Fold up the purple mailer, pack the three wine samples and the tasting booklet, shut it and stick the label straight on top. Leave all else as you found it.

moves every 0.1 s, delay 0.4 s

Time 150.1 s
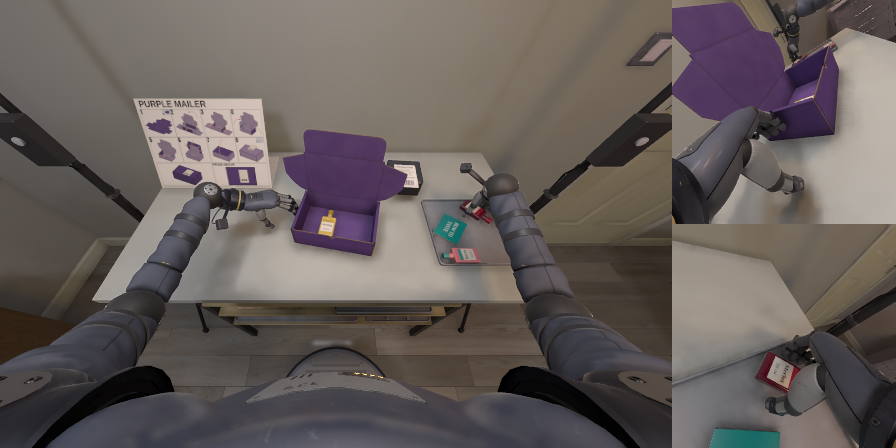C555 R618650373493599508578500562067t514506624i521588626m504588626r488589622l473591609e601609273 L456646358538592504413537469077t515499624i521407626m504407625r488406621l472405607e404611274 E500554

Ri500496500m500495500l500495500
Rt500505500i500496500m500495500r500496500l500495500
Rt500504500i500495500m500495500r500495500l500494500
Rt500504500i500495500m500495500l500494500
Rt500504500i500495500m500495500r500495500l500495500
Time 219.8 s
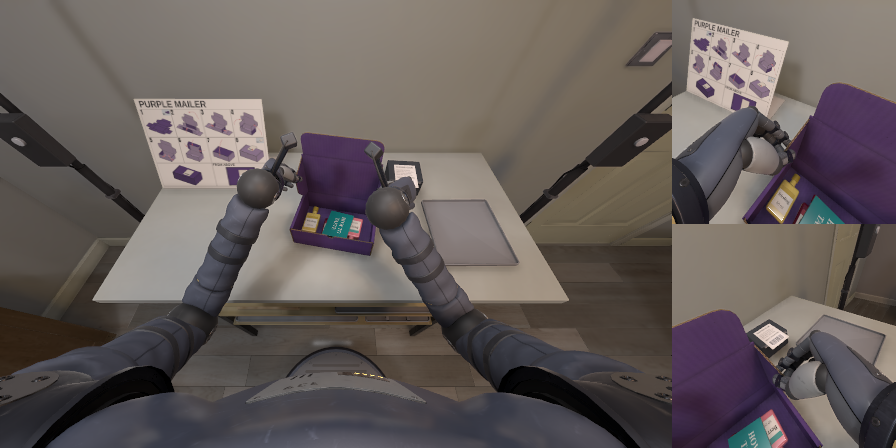C555 R530607353474574562592499539000t518539624i521555627m504552624r488548621l473550609e566624271 L472608365548574547570501428000t518460624i521443626m504448624r488450621l472449609e426622273 E500554

R493522481499501501500 L500522480499504500500
R495524483499501500500t496512495i499486495 L499525483499505500500
R496525485499502500500 L499526485499505500500
R497525488499503500500 L499525488499505500500
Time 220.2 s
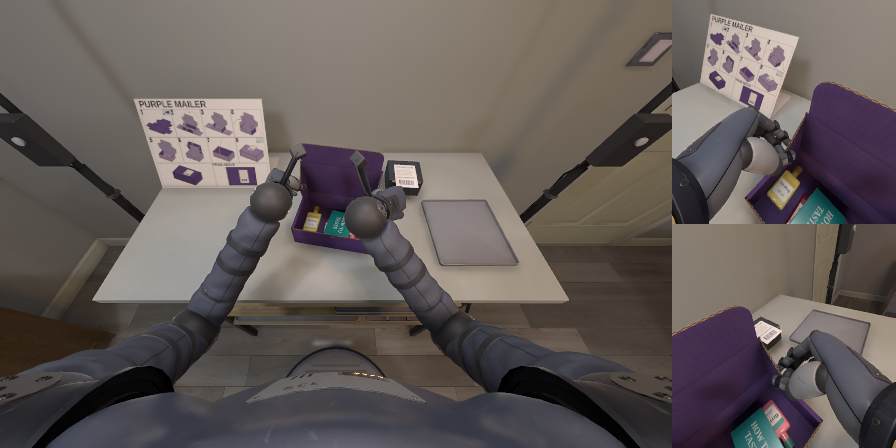C555 R526611349480574565595499531002t517537625i521557627m504552624r488548621l473550609e560625270 L474611359545574550574501433001t517461624i521441626m504449624r488450621l472449609e428623270 E500554

R498524490499502500500 L498525491499505500500
R499524492499502500500 L498524493499504500500
R499522493499502500500e503503489 L499522494499504500500
R499514496 L500515496
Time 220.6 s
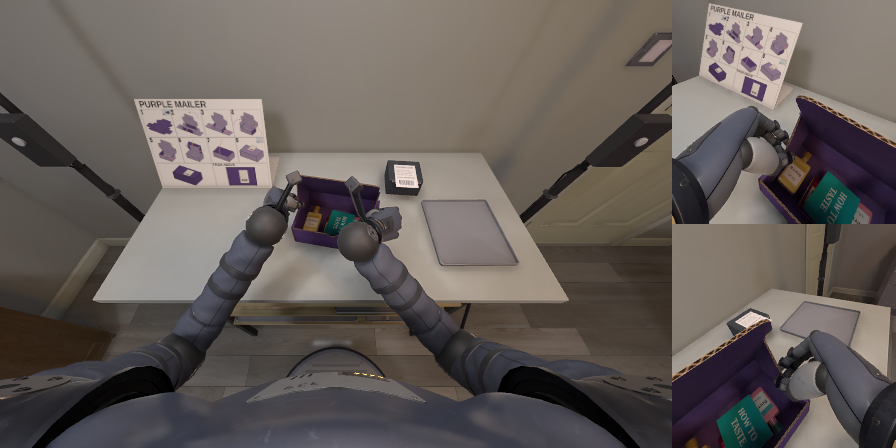C555 R525621342483574565597499526002t515537624i521556627m504552624r488548621l473550609e561628262 L472620352547574549572501430002t516462625i521441626m504449624r488450621l472449609e423626259 E500554

R499506499499500500500
hold
hold
L502503499t498492497i500509497
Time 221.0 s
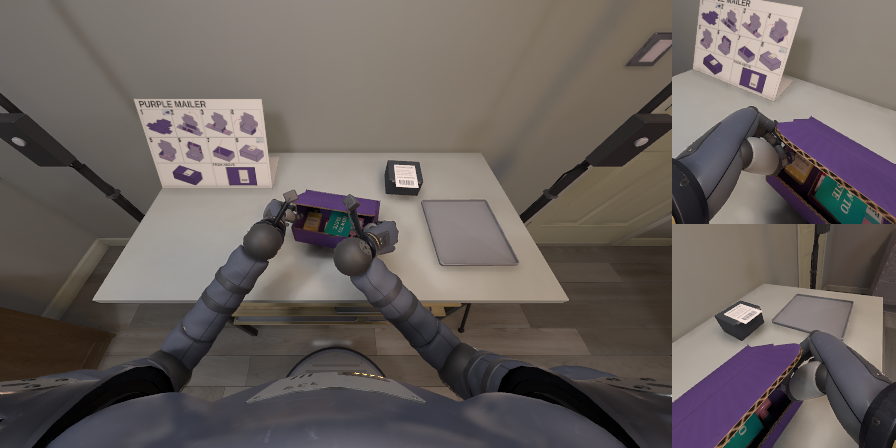C555 R525629338486574566598499522001t514538624i521556627m504552624r488547621l473550609e562630255 L471629349549574547569501427001t516462625i521441626m504449624r488451621l472449609e418627251 E500554

L501502499t499497499i500503499
L501502500t500501500i500499500m500499500r500499500l500499500
Rt500512496r499502502 L501501500t500502500i500498500m500497500r500497500l500497500
L500500500t500503500i500497500m500496500r500496500l500496500
Lt500504500i500496500m500495500r500495500l500495500
Lt500509500i500491499m500488501r500490500l500485500
